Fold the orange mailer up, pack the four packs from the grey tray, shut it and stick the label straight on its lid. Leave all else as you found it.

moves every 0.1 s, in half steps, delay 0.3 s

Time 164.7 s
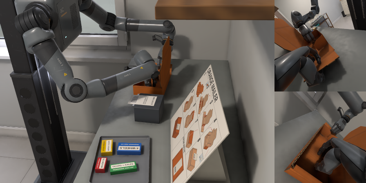C530 R506690585509599494526504597027t516525623i525567624m506569625r487540566e430646512 L524692644496599487525514596005t518470607i525441604m506456566r487459559e451633682

L503478497493500502500i500500501m500500510r500501509
L501470493490500502500t501491498i500505499m500500507r500501507
Ri502522502 L500472489490500502500t501487495i499508497m500500502r500500502
L498478484493500502500t502482492i499514493m500500497r500500497
Ri502523502 L498484482494500503500t502485492i499512493r500500497
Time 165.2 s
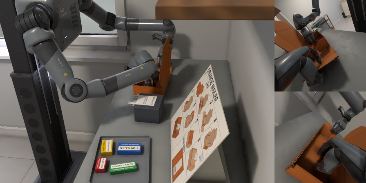C530 R506690585509599494526504597027t516525623i525568624m506569625r487540566e430646512 L524688643495598482525518595005t518469607i525439607m506456572r487460564e451632683

L501490490499500501500i499509495m500500497r500500497
L504498498t503483491m500500497r500500497
L504502501501500501500t503479490i499511495m500500497r500500497
Lt503481491i499510496m500500497r500500497
Lt502484493i499508497m500500497r500499497
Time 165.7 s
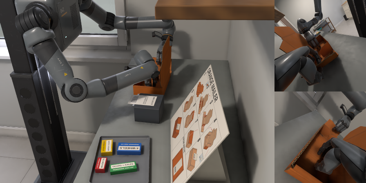C530 R506689586509599494526504597028t516525623i526569625m506569625r487540566e431646512 L523683640495598479525521594000t518464605i525447604m506456568r487458562e450632684

L503502500500498500500t503482490i499509495
Lt504478487i499512492m500499498r500500498
L503500500m500500498r500500498
L503488497500500497500t504476486i499515491
L501470493503500494500
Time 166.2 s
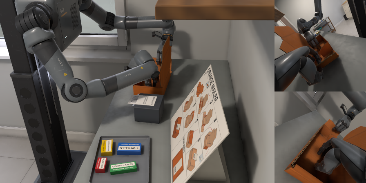C530 R506689585509599494526503597028t516525623i526569625m506569625r487540566e430646512 L523683640494598480525521595000t518464607i525447606m506455565r486456558e450632684

L500458483504500493500i499515490
L496452475504500490500t505476484
L493452463508500488500
Ri501516501 L490456452511500488500
Ri501511501 L487466444511500488500
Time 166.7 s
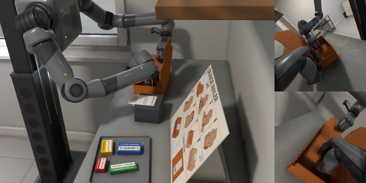C530 R506689586509599494526503597030t516525623i526574626m506569625r487540566e430646512 L523674636500599483525516595000t517464608i524448607m506454564r486457557e447631686

Ri500505501 L487474438512498487500
Rt501503500i501511499m500498500 L487480441514498488500
Rt502519495i501503499m500490497r500500498 L489486448512500490500t505474482i499518486
Rt504532488i500493498m500484493r500500497 L493492466
Rt504535484i499488498m500483492 L497494483500502500500
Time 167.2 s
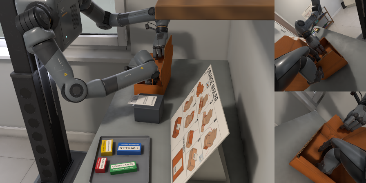C530 R506689586509599496526502597034t516525623i527582627m506569625r487540566e430646512 L519667622512599496524501597000t518463608i524448608m506454563r486457557e446632687

Rt499484504i499493499m500509502r500500502 L498496490
R498524490i499494501m500514506
Ri500497501
R500522489i500499502m500505502
Lt505475481i499519484
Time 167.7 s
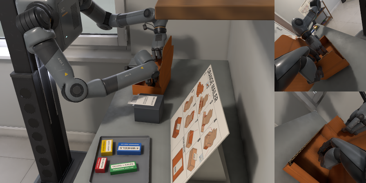C530 R506689587509599495526502597012t518538620i525568623m506564623r487540566e430646512 L519666618514599500524497597000t517461609i524447609m506455563r486457557e447632686

Ri500503502
R501524490i500505502 L499500501t504477484i499519486
Ri501506502 Lt502485494i499509500m500502508r500501500
Ri501507502 Lt500506511i501484516m500498532r500502502
Ri501508502 Lt496536515i504457516m500471555r500502506
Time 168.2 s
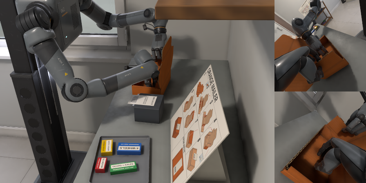C530 R506689587509599495526503597025t517525623i525564624m506569625r487540567e430646512 L519667618514599499524497597000t517461609i524447609m506455563r486457557e447632686

Ri501508502 Lt497547512i504455511m500446552r500502507
Ri501508502 Lt501543504i503465500m500444531r500502507
Ri501509502 Lt503525497i501486497m500459509r500501505
Li501492497m500476500
Ri501510502 Li501492497m500479497
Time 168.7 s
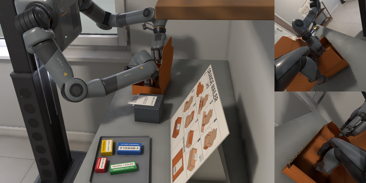C530 R506690586509599494526503597026t517524623i525566624m506569625r487540567e430646512 L518666618514599499525498597078t514502625i529399625m506416624r487460564e447632686

Ri501511502 Li501494498m500482497
Li500498500m500496500
Ri501511502 Lm500506502
Ri501512502 Lm500509502
hold
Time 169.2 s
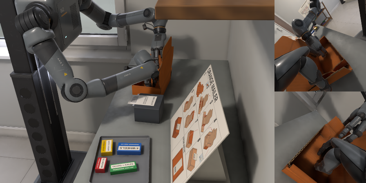C530 R506690586509599494526503597027t517524623i525567624m506569625r487540567e430646512 L518666618514599499525498597096t517513622i529393623m506384623r487460566e447632686

Ri501513502
Li500501501
hold
Ri501514502 Li500501500
hold
Li500499500
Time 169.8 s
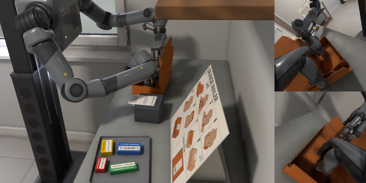C530 R506690586509599494526503597027t517524623i525567624m506569625r487540567e430646512 L518666618514599499525497597096t517513622i529394623m506392625r487460566e447632686

Ri501515501 Li500500501
hold
Li500501500
hold
Ri501515503 Lt500500499i500497499
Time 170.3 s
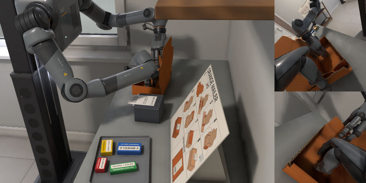C530 R506690586509599494526503597028t517524623i525568624m506569625r487540567e430646512 L518666618514599499525497597096t517513622i529395624m506392625r487460566e447632686

hold
Lt500501500
Lt500500501
hold
hold
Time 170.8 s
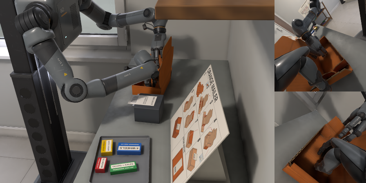C530 R506690586509599494526503597028t517524623i525568624m506569625r487540567e430646512 L518666618514599499525497597096t517513621i529394624m506392625r487460566e447632686

Ri501516502
hold
Lt500497501i500501500m500502500
L506496517497498497500i499506501m500507500
L508484541494494492500i499511501m500512500
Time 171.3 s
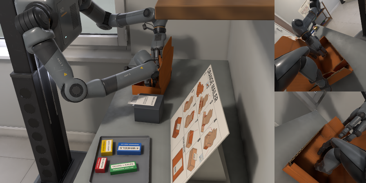C530 R506690586509599494526503597028t517524623i525568624m506569625r487540567e430646512 L518666618514599499525497597096t517513622i529394623m506392625r487460566e447632686

Ri501517502 L509478552493494490500i499515501m500512500
L510480553493494490500i499513500m500512500
L511486549493492490500i499512500m500512500
L513488548493492490500i500505500m500512500
L514492546493492490500i499505500m500505500
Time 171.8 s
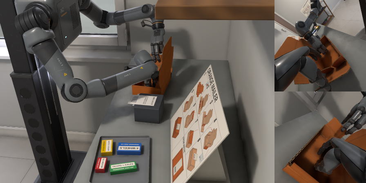C530 R506690586509599494526503597028t517524623i525568624m506569625r487540567e430646512 L519661627521598495521500598086t517510623i528410625m506406624r487460566e441630691

L514496543493492490500i500504500m500505500
L514498538493494490500t500490503i500504500
L514500535494494489500t500497501i500501500m500501500
Ri502518502 L515504534490492488500t500492500i500501500m500501500
L516508532485492483500t500491499
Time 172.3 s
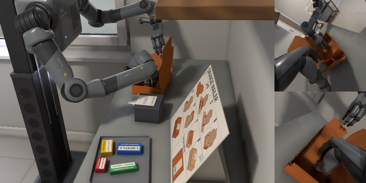C530 R506689586509599494526503597028t517524623i525569624m506569625r487540567e430646512 L522658639531594490514506599074t517509623i527418625m506418625r487460566e432630694

L519514529484492482500t500490499
L523520525484492482500t500490500
L523522519485494483500t500495500i500502500m500502500
L520518514488496486500t501481499i499509499m500509498r500500498
L514512508494496492500t500498500i500499500m500499500r500500501
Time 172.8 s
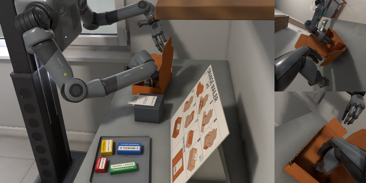C530 R506689586509599494526503597028t517524623i526569624m506569625r487540567e430646512 L526660647546587481509517598059t517495623i527419625m506419625r487460566e424634692

Lt500497500i500497500m500498500r500500501
L504504501500500500500m500495501r500500501
L504504501i500498500
hold
Ri502518502 L510524501496502493500
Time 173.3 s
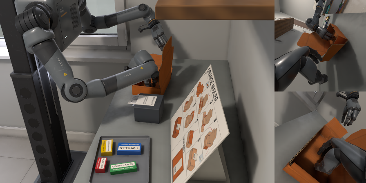C530 R506689586509599494526503597028t517524623i526569625m506569625r487540567e430646512 L529662648553582478508521597051t517487624i527419625m506420624r487460567e422637690

L517552500491502483500
L521568498487504479500
L521568498487504476500t500501500m500499500
L515552481484514482500i500499500
L503526456481532493500
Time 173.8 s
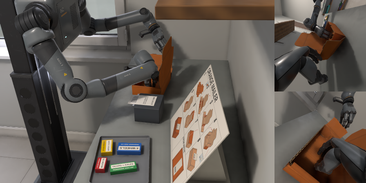C530 R506689586509599494526503597028t517524623i526569625m506569625r487540567e430646512 L532670648561574472512526596051t517487624i527419625m506419625r487460567e421641685

L500500439483542509500t500502500m500498500
Ri502519502 L500484434489544523500i500499500
L500480434492542529500
L497488434494540527500
L494496437500530514500
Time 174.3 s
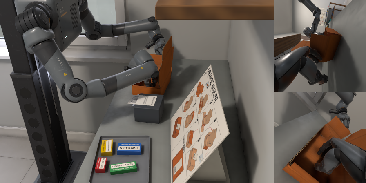C530 R506689586509599494526503597028t517524623i525569625m506569625r487540567e430646512 L532675635549568445537540584054t517489624i527418625m506418625r487460567e434642680

L491502439507520498500t500499500i500500501m500501500
L486510445512502481500i500498500m500502500
L482518455519484468500i500501500m500501500
L479524469522474460500t500499500i500501500
L483526484523468456500t500488499i499506500m500505499r500500499
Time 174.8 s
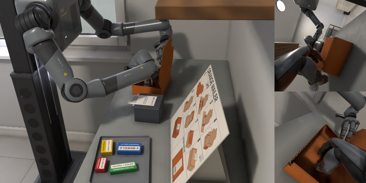C530 R506689586509599494526503597028t517524623i525568625m506569625r487540567e430646512 L529673618532572439553540575053t517489624i527420625m506418625r487460567e443642676

Ri502519501 L489526495522468463500t501477496i499511499m500511498r500500497
L493524504519472474500t502468492i499516497m500515496
L499522510517476485500t502480495i499511498m500509498r500500497
L500518508513482493500t503478494i499514497m500510498r500500497
L499516507508490497500t505481495i499513498m500508499r500500497
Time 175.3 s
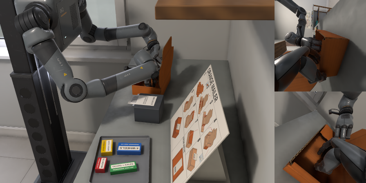C530 R506689586509599494526503597028t517524623i526569625m506569625r487540567e430646512 L525679614568565466539507592031t516475622i526428624m506428623r487460564e420646677

L500516508t504481494i499513497m500509498r500500497
L502518507t505480494i499513497m500508499r500499498
L502522507t506479493i499515496m500507499r500499498
R503522500 L504528507497504503500t507478492i499516496m500506499
L509536508493510504500t507476490i499518494m500508497r500499498
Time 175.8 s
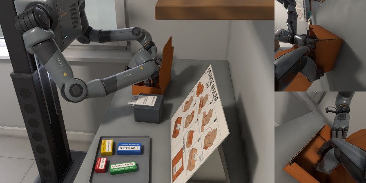C530 R506689586509599494526503597028t517524623i526569625m506569625r487540567e430646512 L525681616573564476531500595010t514465620i525436623m506441620r487460560e417647676

L509534508495508506500t506473489i499517495m500509497
Lt506473488i499516495m500509497r500499499
L507526504
Lt508473487i499516494m500510496r500499499
Ri502517501
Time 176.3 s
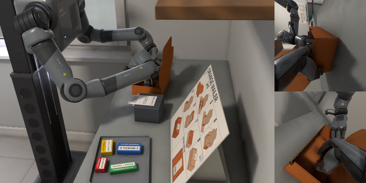C530 R505689585509599494526503596029t517524623i526570625m506569625r487540567e430646512 L525682617572563470535504594005t513462620i525440623m506442621r487458558e418646677

Lt508472486m500511495
hold
Lt509471486i499516493
hold
hold
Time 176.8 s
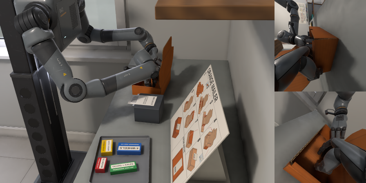C530 R506689585509599494526503596029t517524623i526570625m506569625r487540567e430646512 L526682617572563470535504594004t512462620i525441624m506442621r486457557e418646677

L506530500503498503500
Ri501516502 L504534496506496503500
L504540496
L504546496
L504548496
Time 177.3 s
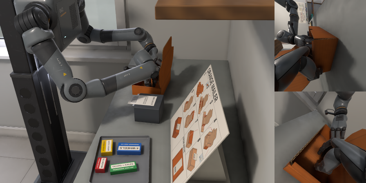C530 R505689585510599494526503596029t517524623i526570625m506569625r487540567e430646512 L526683617573563472533503594003t512461620i525442623m506442621r486457557e418647677

L503542497502500504500
L504540496
L504540496
hold
hold
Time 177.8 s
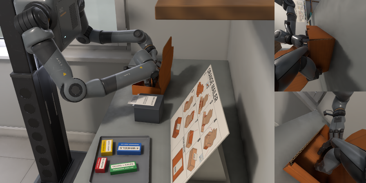C530 R505689586510599494526503596028t517524623i526569625m506569625r487540567e431646512 L526686617574562473533502595002t510462620i524443622m506443620r486457557e417647676

L504538496t511473488i499512496m500509497r500500499
L503540497t509479492i499509497m500505499
L503540497t509485495i500505498m500503500
Ri501516501 L504538498t509488497i500504499m500501501
Lt508490498i500502500m500500501
Lt507491498i500501500m500499501
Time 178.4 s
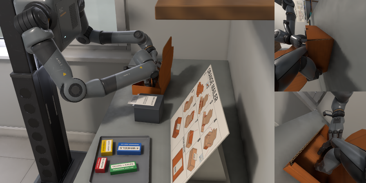C530 R505689585510599494526503596028t517524623i526570625m506569625r487540567e430646512 L526687617573563474532502595003t510464621i524444622m506443621r486457556e417647676

Lt505491498m500498500
Ri501515501 Lt505492498i500499500
Lt504492498m500498500
Ri501514501 Lt504493498
Lm500499501
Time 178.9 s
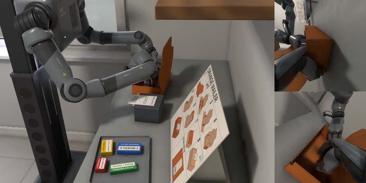C530 R505689585509599494526503596029t517524623i526570625m506569625r487540567e430646512 L525687616572564474533502594007t514466622i524444623m506442622r486457555e418647676

hold
Lt503492498i500501500m500501500
Ri501513502
hold
Lm500501500
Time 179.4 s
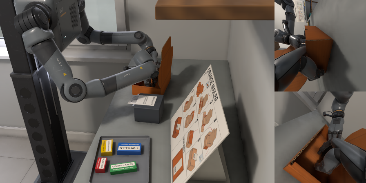C530 R506690585509599494526503596029t517524623i526570624m506569625r487540567e430646512 L526688616572564474533501594008t515467622i524443623m506440623r486457555e418647676

Li500501500
hold
hold
Ri501513503 L504530501
L504534501
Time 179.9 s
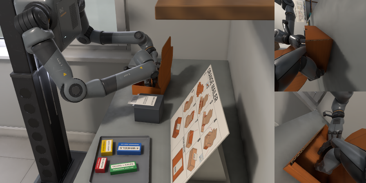C530 R506689586509599494526503596029t517524623i526570624m506569625r487540567e430646512 L526688616572564474533502594007t515467622i524444623m506442622r486457555e418647676

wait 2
Ri501513501 Lt503491498
hold
Lt503490498i500501500m500501500r500500502
R503518500 L504526501t504480493i499507498m500506498r500501503
R503508500i501514501 L504514501t506467485i499513494m500512494
R508506500496498502500 L507510501499498501500t507464482i499515493m500513493
R514506500497496500500i501511500 L510510501497496500500t507463481i499516492m500513493r500500501
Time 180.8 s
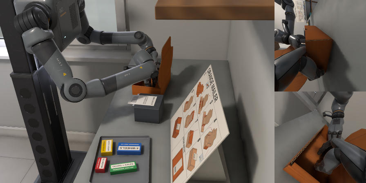C530 R505689586509599494526503596028t517524623i526569625m506569625r487540567e430646512 L525688616572564474533501594006t515466623i524444623m506443622r486457555e418647676

R523506497497492500500i501506500 L516510504499492499500i499517493
R534506496497488500500i500503500 L523510505500488500500
R547506494499484499500i500499500 L528510505500484500500
R554508493500482500500i500496500 L531510505499480499500t508465482m500514493
R556508493499480501500i499494499 L533510506499478499500
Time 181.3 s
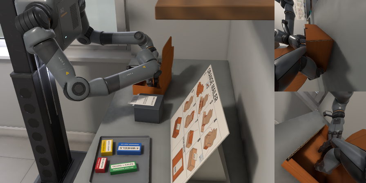C530 R510689585509599493520505598033t517524623i526580626m506569625r487540567e435644513 L528688617573565478527502596003t514464622i524444624m506444622r486457556e418648675

R556508493497480500500i499493499e556462517 L533510506500478500500
R552506494499482499500i499492499e553460514 L531510508500480500500
R546506492499484499500i499492499e542466520 L527510506500482500500
R535506495499488499500i499493499 L520510505500486500500
R524506498499492499500 L516510504500490500500t506469485i499515493m500513493
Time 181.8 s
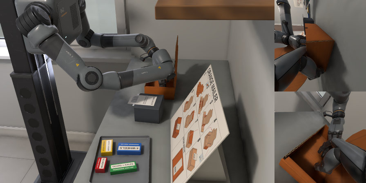C530 R523689584510599495502505600031t517524623i526574625m506569625r487540567e448635518 L535688618576565491510502599003t514464622i524445624m506444622r486457556e419651669

R513504498i500496500 Lt503485494i499507497m500506497
Lt500501500i500499500m500500501
Lm500499500
Ri500499500 Lt500501500i500498500m500498500
Lt500501500i500498500m500498500
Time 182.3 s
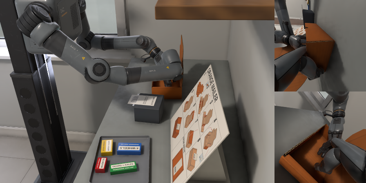C530 R528689584511599496495505600027t517524623i525568624m506569625r487540567e453631521 L538688618576565496503503600004t514465622i524444624m506443622r486457556e419652666

Ri500500499 Lt500503500i500496500m500496500
Ri500501500 Lt502509500i501491500m500491501r500503504
R503504500 Lt502508501i501491501r500502508
hold
Lt501502501m500498501r500499510
Ri500502501 Lt501500500r500500511
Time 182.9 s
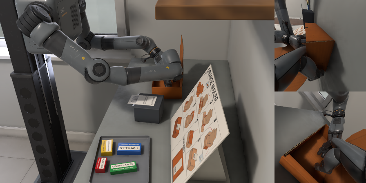C530 R528689584511599496496505600027t517524623i525568624m506569625r487540567e453631521 L538687618577564496503502600018t515471623i525437624m506436623r487458557e419652665

Lr500500511
hold
Ri500503500 Lr500499508
Ri500503500
hold
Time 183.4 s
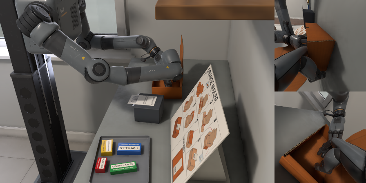C530 R528689584511599495496505600027t517524623i525567625m506569625r487540567e453631521 L538687619577564496503503600025t517475623i525432625m506432624r487460566e419652666

Ri500503501
Ri500504501 Lr500499505
hold
R503492500 L503514500r500499504
R503464500 L504508496
R503430497t500495500i500505500m500505500 L496484496502502507500t500504500i500495500m500496500r500499503
R498398493t500489501i501509500m500511500 L479448502503510520500
R480392481500500494500t500489500i501509499m500511499 L465416511499516530500r500500498
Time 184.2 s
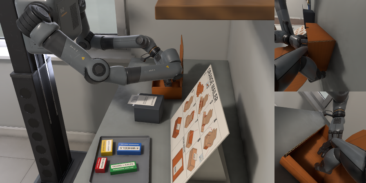C530 R528686584511599495496505600029t517524623i526571625m506569625r487540567e453631520 L538686618577564496503503600025t517475623i525432625m506432624r487460569e419652666

R454410459501502479500t500492500m500508500e455518425 L461406518490518537500i500499500r500500496
R427438434502504469500e415538403 L471410525479516543500
R407454415503506465500e384538393 L490418531470516549500
R397464408502506466500e366526398 L505426538463518553500r500500499
R396472415502504469500 L515434545459520555500
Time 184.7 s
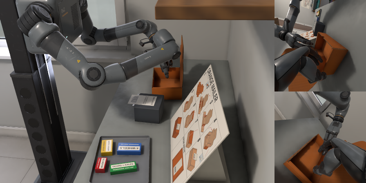C530 R520662575525597495498505600051t517513624i527581624m506581625r487540567e445633503 L530668621555582482514512598033t517478623i526428625m506428625r487459568e427647675

R397478425502504472500 L517440543458512554500
R396482429502504472500 L515450536458498551500
R391484432502504472500 L516460526463484548500
R394488438501504473500e321438457 L520468516469474545500
R401492445499504475500e335398459 L526472511471468542500
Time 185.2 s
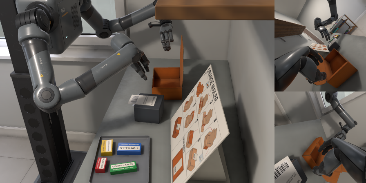C530 R493653553553585496504502600052t517513624i527581624m506581625r487540567e405635480 L531651630510584447508553585034t517478623i526428625m506428625r487459567e445640677

R415496456499504480500e355396479 L534476508473464543500
R437498468500504483500e383422507 L543478504472460545500
R467500483 L551484499470460546500
L554488493472460545500
R501504496 L548494490477466536500
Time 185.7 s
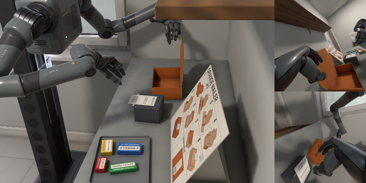C530 R469650540570572495507500600052t517513624i527581624m506581625r487540567e363614473 L539642632497566425459568562034t517478623i526428625m506428625r487459567e446641675

L537498491484476526500
L517498494490488513500
hold
hold
hold
